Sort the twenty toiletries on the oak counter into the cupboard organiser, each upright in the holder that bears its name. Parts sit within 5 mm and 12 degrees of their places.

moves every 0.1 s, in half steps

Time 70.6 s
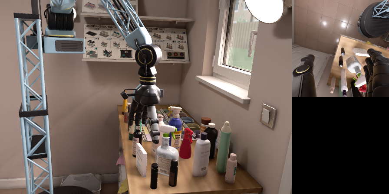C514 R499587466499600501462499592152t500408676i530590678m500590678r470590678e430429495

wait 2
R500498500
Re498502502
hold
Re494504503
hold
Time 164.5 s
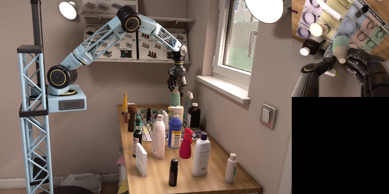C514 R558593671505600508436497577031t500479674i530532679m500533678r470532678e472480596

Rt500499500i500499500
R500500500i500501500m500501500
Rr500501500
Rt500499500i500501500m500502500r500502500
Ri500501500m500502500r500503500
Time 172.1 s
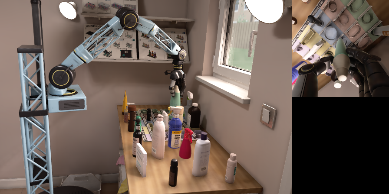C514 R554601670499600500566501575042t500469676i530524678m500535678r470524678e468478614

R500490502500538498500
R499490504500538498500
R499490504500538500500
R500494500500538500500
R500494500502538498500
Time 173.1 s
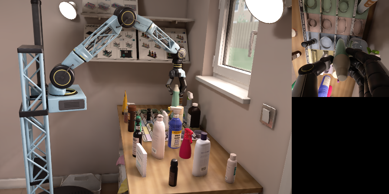C514 R555599671501600500598499519042t500469676i530524678m500534678r470524678e464476622

R500496500500506500500
R500498498500502500500
R500496498
hold
hold
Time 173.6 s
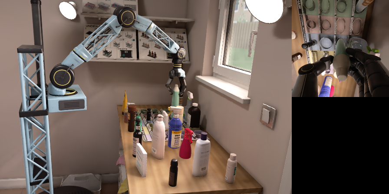C514 R554599671501600500599499516042t500469676i530524678m500534678r470524678e464476622

hold
R496504499
R494512499502500500500
R494518501
R498518500
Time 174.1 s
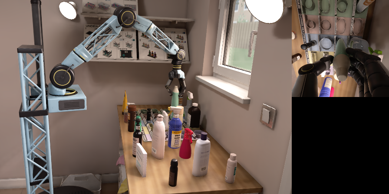C514 R554602671501600501599499516042t500469676i530524678m500534678r470524678e464476622

R498522500
R500526500
R500524498
R500516500
R498508500
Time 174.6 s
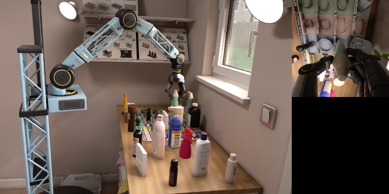C514 R554609671501600501599499516042t500469676i530524678m500534678r470524678e467479623

R498502500
R498500498
hold
hold
R500500500
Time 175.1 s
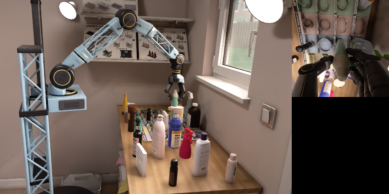C514 R553609671501600501599499516042t500469676i530524678m500534678r470524678e467479623

R500504500t500518494i500492497m500488497r500491497
R500502500t500506498i500497499m500496499r500497499
Rt500499500i500501500m500501500r500501500
hold
Rt500499500i500501500r500501500
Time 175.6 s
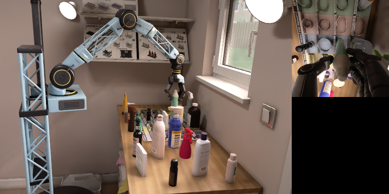C514 R554609671501600501599499516045t500468676i530525678m500536678r470525678e467479623

Rt500499500i500501500m500501500r500501500
Rt500497500i500503500m500503500r500503500
Rt500493500i500509500m500507500r500509500
Rt500490500i500516500m500509500r500515500
Rt500489500i500515500m500510500r500515500
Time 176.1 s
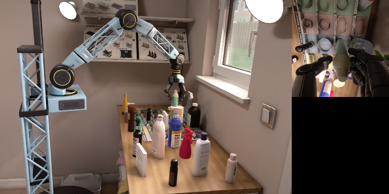C514 R554609671501600501599499516057t500462676i530534678m500542678r470534679e467479623

Rt500491500i500511500m500509500r500511500
Rm500505500
Rm500501500
Rm500499500
Rm500498500
Rm500497500
R500494500m500497500
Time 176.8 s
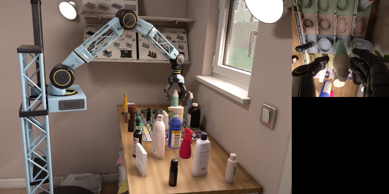C514 R554609671501600501599499516072t500453676i530544678m500548678r470544679e467479623

R500476500m500497500
R500454498
R503436495m500498500
R506430487500500502500
R519438456
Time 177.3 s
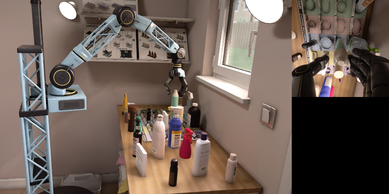C514 R554597670501600501599499516069t500453676i530544678m500545678r470544679e463474621

R531454422
R536480401500502500500e507496448
R533506395500504500500
R527528396500508502500
R525538400500510502500
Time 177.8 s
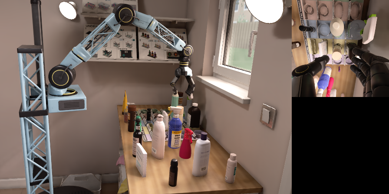C514 R562593645500600501599500513068t500453676i530544678m500545678r470544679e464473609

R522546401498510500500
R520550401498510500500
R518554404500512500500
R518556406500512500500
R515560408498512500500
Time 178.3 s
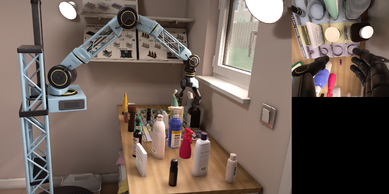C514 R568607619499600501600501502068t500453676i530544678m500545678r470544679e471479599

R513564410498512500500
R512570415500510500500
R510574417500510498500
R505578424500510498500
R503578435498508500500e528542465
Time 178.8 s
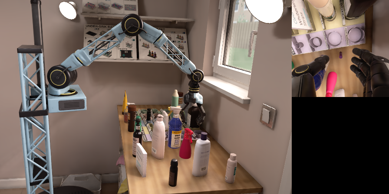C514 R571626596499600501600501492068t500453676i530544678m500545678r470544679e478489589

R502566453498506500500
R502548473
R500524490500502498500
R500508498
R500500500
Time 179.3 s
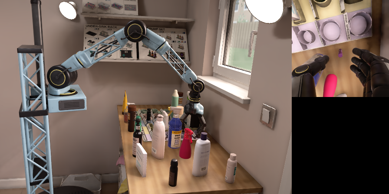C514 R571638589499600500599501489068t500453676i530544678m500545678r470544679e482495585

hold
hold
R500522500t500504500i500496500m500496500r500496500
R498544502t500507500i500493500m500493500r500493500
R498550502t500510500i500490500m500490500r500489500
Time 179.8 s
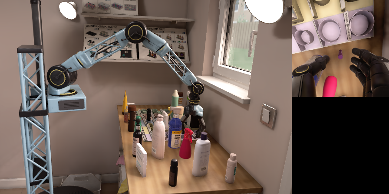C514 R571642590499600500599501489063t500456676i530542678m500542678r470542679e484497585

R500538500t500512500i500488500m500489500r500488500
R500518500t500512500i500488500m500488500r500488500
Rt500503499i500498499m500498499r500498499
Rt500510498i500495499m500494499r500494499
Rt500502500i500497500m500497500r500497500
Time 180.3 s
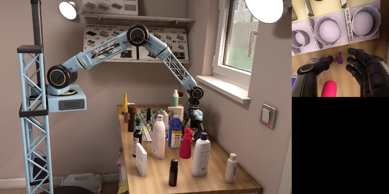C514 R571647590499600500599501489040t500468675i530530678m500531678r470530678e486500586

Rt500504500i500495500m500496500r500496500
Rt500502500i500499500m500499500
Rt500505499i500498499m500498499r500497499
Rt500502500i500497500m500497500r500497500
Rt500504500i500496500m500496500r500495500
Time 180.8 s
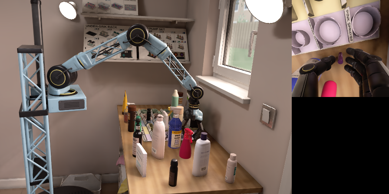C514 R571647590499600500599501489029t500474675i530525678m500525678r470524678e486500586

Rt500503501
Ri500496500m500496500r500495500
Rt500504500i500496500m500496500r500495500
Rt500505500i500496500m500496500r500495500
Rt500505500i500496500m500496500r500495500
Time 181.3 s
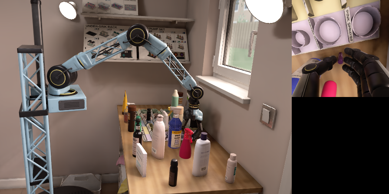C514 R571647590499600500599501489018t500479676i530519678m500520678r470517678e486500586

Rt500504500i500496500m500496500r500495500
Rt500504500i500496500m500496500r500495500
Rt500500501i500496500m500501500r500495500
Rt500499500i500496500m500501500r500495500
Ri500496500r500495500
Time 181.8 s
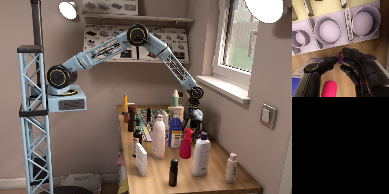C514 R571647590499600500599501489016t500480676i530513678m500519678r470510678e486500586

Ri500496500r500496500
Ri500496500
Ri500496500
Rt500502500i500501500m500499500
Rt500505498i500500499m500498499r500498499
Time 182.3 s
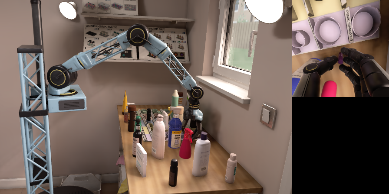C514 R571647590499600500599501489015t500480676i530510678m500519678r470507678e486500586

Rt500502500i500499500m500498500r500499500
Ri500500501m500499500
Rt500502499i500499500m500498499r500499500
Rt500506498i500498499m500496499r500497499
R500496500t500507497i500497498
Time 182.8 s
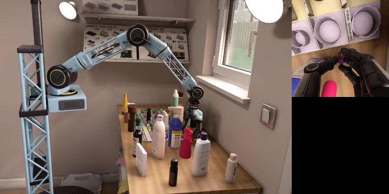C514 R571647590499600500599501489013t500483675i530508677m500519678r470504678e486500586

R498474502m500496499
R497448509i500498499m500494498r500498499
R495428527t500504499m500493498
R487422543i500499500
R466426550
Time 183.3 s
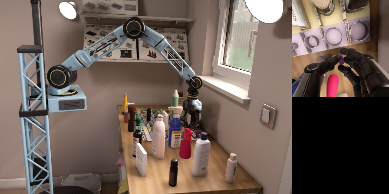C514 R569631596500600500599500489012t500484675i530506676m500519678r470502677e480491589

R445436546
R425452537500500500500
R414464531
R405474525500500498500
R402482519499500496500
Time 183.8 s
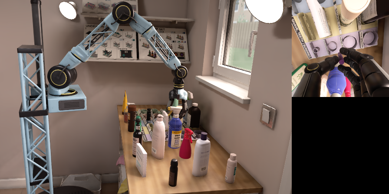C514 R547621605502600500599498489012t500484675i530506676m500519679r470502676e465473594

R401490515499500496500
R402500511499500496500
R405518500
R411536489500500500500
R430554484
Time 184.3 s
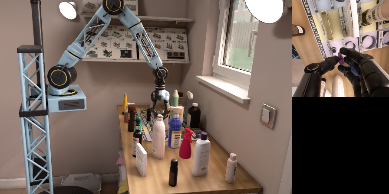C514 R522625605505600499599495489012t500484675i530506676m500519679r470502676e452462597

R449560484
R472550491
R489532496m500492497
R498516500
hold
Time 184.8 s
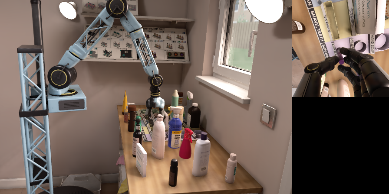C514 R516635603505600499599495489012t500484675i530506676m500519678r470502676e456465597

hold
R500500500500500498500
R498508500499500496500
R494518503499500492500
R494524503
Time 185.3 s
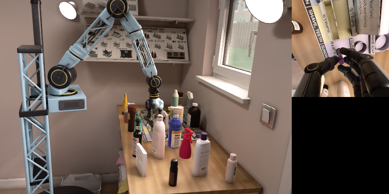C514 R516638604508600499599491489012t500484675i530506676m500519678r470502676e457466598

R496528501
R500530500
R500532500
R500526500
R500520500
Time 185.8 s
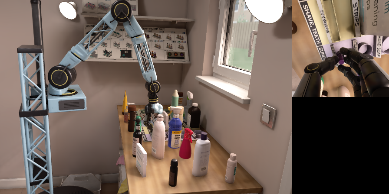C514 R516645604509600499599491489012t500484675i530506676m500519678r470502676e462470600

R500512500
R500508500
hold
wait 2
Rt500502500m500496499
R500504498t500499500m500499500
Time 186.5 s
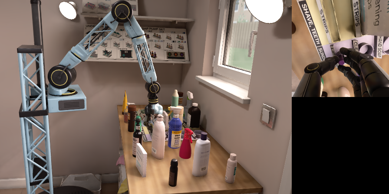C514 R516646604509600498599491489012t500484675i530506676m500519678r470502676e463471600

Ri500501500m500501500r500501500
Rt500499500
R500502500t500499500i500502500m500501500r500502500
Rt500499500i500502500m500501500r500502500
Rt500495500i500506500m500505500r500506500
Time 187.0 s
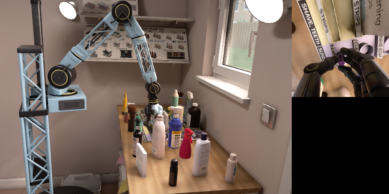C514 R516646604509600498599491489016t500482675i530508676m500521678r470504676e463471600

Rt500491500i500514501m500508500r500514501
Rt500488501i500517502m500511500r500520502
R500496500t500486501i500518502m500512500r500521502
R500478500t500486501i500515501m500512500r500518501
R500458500t500486500i500514500m500512500r500515500
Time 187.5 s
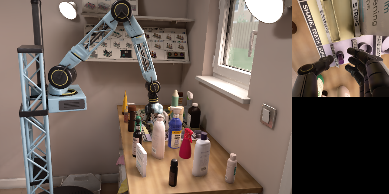C514 R516643604509600499599491489048t500466676i530530678m500537678r470530678e462470600

R500436498t500487500i500513500m500512500r500514500
R499422496t500490500i500510500r500510500e444454479
R499406492t500495500m500504500
R500398486t500499500r500503500
R499394480m500499500
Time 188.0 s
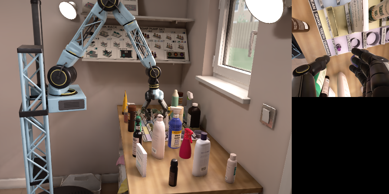C514 R516620602509600498599491489067t500456676i530542678m500546678r470541678e445457595

R497396472m500498500
R496398464498498502500m500497500
R496402456496496503500m500497500
R505410444497496505500
R517420434497494505500
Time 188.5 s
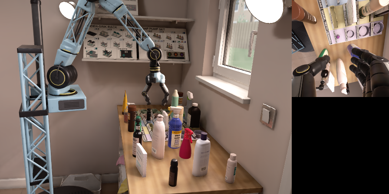C514 R516593590508600497599492492064t500456676i530542678m500543678r470542678e425447591

R538436426495494505500m500499500
R554452422494494503500
R568468421494494503500
R574480420494494503500
R578490424494494503500
